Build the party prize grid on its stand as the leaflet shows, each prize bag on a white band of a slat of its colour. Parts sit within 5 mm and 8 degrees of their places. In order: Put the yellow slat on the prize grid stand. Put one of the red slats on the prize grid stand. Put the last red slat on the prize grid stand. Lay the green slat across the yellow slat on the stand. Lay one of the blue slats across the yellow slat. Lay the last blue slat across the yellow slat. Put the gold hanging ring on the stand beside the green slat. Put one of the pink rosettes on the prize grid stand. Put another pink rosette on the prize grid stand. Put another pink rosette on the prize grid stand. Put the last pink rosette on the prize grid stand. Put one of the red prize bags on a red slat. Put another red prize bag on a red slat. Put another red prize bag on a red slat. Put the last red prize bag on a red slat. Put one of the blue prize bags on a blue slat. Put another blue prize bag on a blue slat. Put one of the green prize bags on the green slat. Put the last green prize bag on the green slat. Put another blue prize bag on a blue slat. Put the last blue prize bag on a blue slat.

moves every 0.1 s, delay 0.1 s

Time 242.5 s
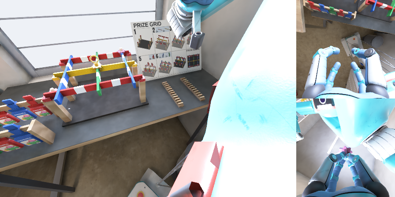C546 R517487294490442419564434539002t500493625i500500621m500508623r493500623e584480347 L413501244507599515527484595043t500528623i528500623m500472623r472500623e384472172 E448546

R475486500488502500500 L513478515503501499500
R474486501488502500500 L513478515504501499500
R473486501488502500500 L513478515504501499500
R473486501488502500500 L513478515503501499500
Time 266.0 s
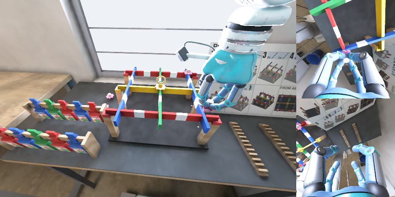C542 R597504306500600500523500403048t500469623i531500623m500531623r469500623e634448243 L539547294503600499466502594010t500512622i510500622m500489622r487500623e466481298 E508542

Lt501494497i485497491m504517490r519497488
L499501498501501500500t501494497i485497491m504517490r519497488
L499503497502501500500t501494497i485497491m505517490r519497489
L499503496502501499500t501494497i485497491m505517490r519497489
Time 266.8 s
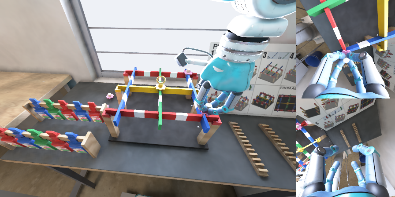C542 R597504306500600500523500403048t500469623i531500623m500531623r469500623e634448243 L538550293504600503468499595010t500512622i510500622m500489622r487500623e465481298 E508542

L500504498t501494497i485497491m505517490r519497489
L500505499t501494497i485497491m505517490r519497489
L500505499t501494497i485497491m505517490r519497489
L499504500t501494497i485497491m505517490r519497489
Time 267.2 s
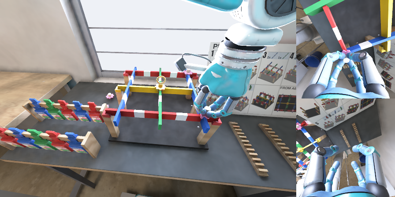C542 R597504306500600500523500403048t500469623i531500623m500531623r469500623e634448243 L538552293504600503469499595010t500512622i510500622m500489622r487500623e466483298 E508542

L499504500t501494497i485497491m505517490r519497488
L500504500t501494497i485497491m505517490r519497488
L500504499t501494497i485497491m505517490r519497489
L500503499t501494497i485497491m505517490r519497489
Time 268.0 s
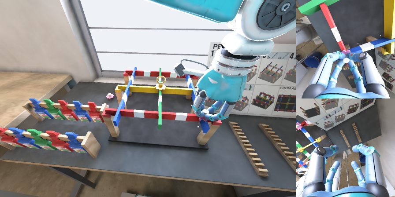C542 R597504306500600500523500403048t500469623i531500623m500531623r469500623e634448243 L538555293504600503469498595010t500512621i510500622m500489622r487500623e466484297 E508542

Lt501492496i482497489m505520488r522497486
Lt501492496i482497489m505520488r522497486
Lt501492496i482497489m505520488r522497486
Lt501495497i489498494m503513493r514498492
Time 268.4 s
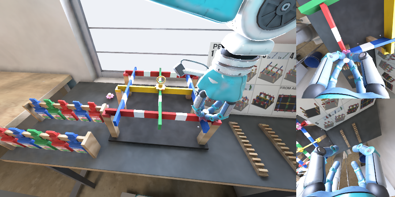C542 R597504306500600500523500403048t500469623i531500623m500531623r469500623e634448243 L538555293504600503469499595010t500512621i510500622m500489622r487500623e466484297 E508542

Lt500499500i498500499m501502499r503500499
Lt500501500i501500500m500499500r499500500
Lt500503500i502500500m500498500r498500500
Lt500504500i503500500m500497500r497500500
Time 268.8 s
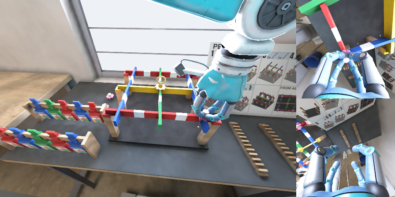C542 R597504306500600500523500403048t500469623i531500623m500531623r469500623e634448243 L538555293504600503469498595013t500514622i512500622m500487623r485500623e466484297 E508542

Lt500506500i508500500m500492500r494500500
Lt500505501i510500501m500491501r493500500
Lt500504501i511500501m500491501r492500500
Li510500501m500492501r496500500
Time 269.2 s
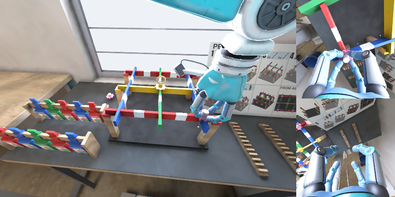C542 R597504306500600500523500403048t500469623i531500623m500531623r469500623e634448243 L538555293504600503469499595025t500520622i518500622m500481622r480500623e466484297 E508542

L500496499t500507501i514500501m500488500r494500500
L500487499t500510500i512500500m500490500r492500500
L497478501500502500500i506500500m500494500
L488473505500507501500t500505500i501500500m500498500
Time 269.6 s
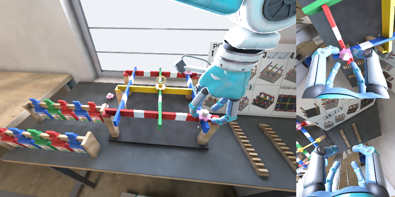C542 R597504306500600500523500403048t500469623i531500623m500531623r469500623e634448243 L538552293504600503469498595045t500528623i531500623m500470623r472500623e466483297 E508542

L476476510500514501500
L461486517501524501500
L449495522501531501500
L444498523500533502500
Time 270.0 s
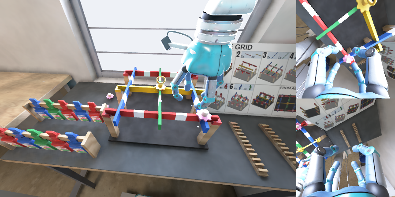C542 R597504306500600500523500403048t500469623i531500623m500531623r469500623e634448243 L525544299503600503496497600048t500531623i531500623m500469623r469500623e455477303 E508542

L444498523500534502500
L445499523500535502500
L445499523500534502500
L445498524500534501500
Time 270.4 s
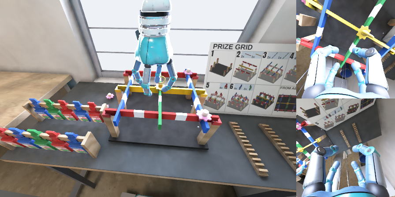C542 R597504306500600500523500403048t500469623i531500623m500531623r469500623e634448243 L501544310502600502545497589048t500531623i531500623m500469623r469500623e432474308 E508542

L444498524500534501500
L444499523500534501500
L445499523500535502500
L445502523500535502500
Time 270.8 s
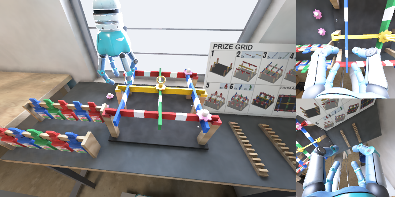C542 R597504306500600500523500403048t500469623i531500623m500531623r469500623e634448243 L477544321502600501583498556048t500531623i531500623m500469623r469500623e411471306 E508542

L447509523500533501500
L452522520500530501500
L460535516500525501500
L471546511500518501500
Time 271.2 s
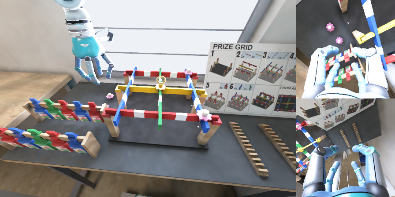C542 R597504306500600500523500403048t500469623i531500623m500531623r469500623e634448243 L456551330501600500599499513048t500531623i531500623m500469623r469500623e396471300 E508542

L482550507500512500500
L491547502500506500500e507524500
L497538500
L500526499501501500500
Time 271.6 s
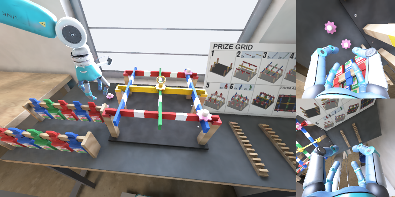C542 R597504306500600500523500403048t500469623i531500623m500531623r469500623e634448243 L449572333501600499600499498048t500531623i531500623m500469623r469500623e395482299 E508542

L500516499
L500507499
L500501499
hold
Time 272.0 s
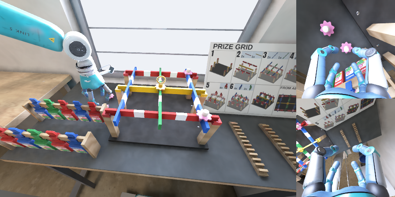C542 R597504306500600500523500403048t500469623i531500623m500531623r469500623e634448243 L449578333501600500600499498048t500531623i531500623m500469623r469500623e397487299 E508542

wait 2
L501501500t500495500i496500500m500505500r505500500
L502505500500500501500
L503508500t500495500i496500500
L503510500t500495500i496500500m500505500r505500500
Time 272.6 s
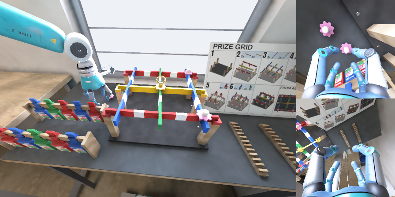C542 R597504306500600500523500403048t500469623i531500623m500531623r469500623e634448243 L450580334500600500600500498042t500527623i529500623m500472623r472500623e398488299 E508542

L502511500t500495500i496500500m500505500r505500500
L501512499t500495500i496500500
L500511499t500495500i496500500m500505500r505500500
L500508499t500495500i496500500m500505500r505500500
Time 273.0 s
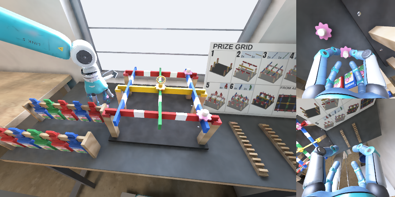C542 R597504306500600500523500403048t500469623i531500623m500531623r469500623e634448243 L451585334500600500600500498031t500521623i524500623m500477623r477500623e401492299 E508542

L500505500t500495500i496500500m500505500r505500500
L500504500t500495500i496500500m500505500r505500500
Lt500495500i496500500m500505500r505500500
Lt500495500i495500500m500505500r505500500
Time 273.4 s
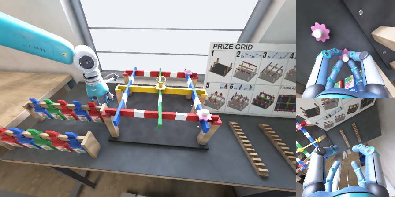C542 R597504306500600500523500403048t500469623i531500623m500531623r469500623e634448243 L451588334500600500600500498019t500515623i520500623m500482623r483500623e402494299 E508542

Lt500495500i495500500m500505500r505500500
Lt500498500i495500500m500501500r505500500
Lt500500499i495500500r501500499
Li495500500r500500499
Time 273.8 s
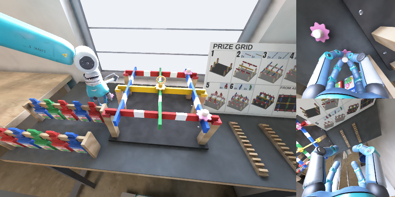C542 R597504306500600500523500403048t500469623i531500623m500531623r469500623e634448243 L451588334500600500600500498013t500511624i515500623m500485624r487500624e402494299 E508542

Lt500498499i499500500m500502499r502500499
Lt500492496i492500495m500511494r512500494
L500497499t500487494i485500491m500518490r520500490
L500490499t500487493i484500490m500519490r519500489
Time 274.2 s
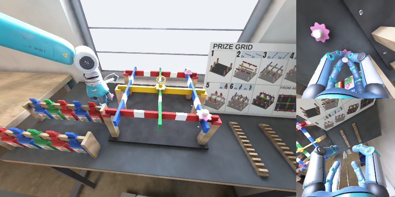C542 R597504306500600500523500403048t500469623i531500623m500531623r469500623e634448243 L451589334500600500600500498012t500511623i512500623m500485623r487500623e402494299 E508542

L500481499r518500490
L500469500t500489494
L501459499
L506451494
